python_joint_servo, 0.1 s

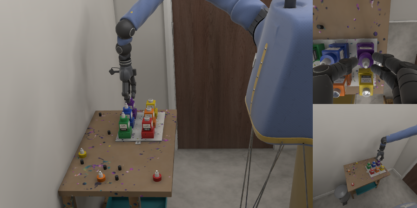R joints 122 42 -139 111 -58 13 -113, 723 -330 124, 0 0 -100, -9 -100 0, 29, tips 0 -26 176, 15 25 177, -15 25 177. Torso joints 724. Base. Camera 412 1325 946, 9 -88 -46, -100 -7 -6
arm.servo_j([2.135, 0.729, -2.432, 1.929, -1.008, 0.226, -1.964])
arm.gripper.move(0.029)
arm.move_thumb(0.000, -0.026, 0.176)
arm.move_index(0.015, 0.025, 0.177)
arm.move_middle(-0.015, 0.025, 0.177)
torso.move(0.724)
base.move(0.000, 0.000, 0.000)

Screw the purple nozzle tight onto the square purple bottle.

arm.servo_j([2.088, 0.764, -2.352, 1.923, -1.073, 0.204, -2.170])
arm.gripper.move(0.028)
arm.move_middle(-0.015, 0.024, 0.177)
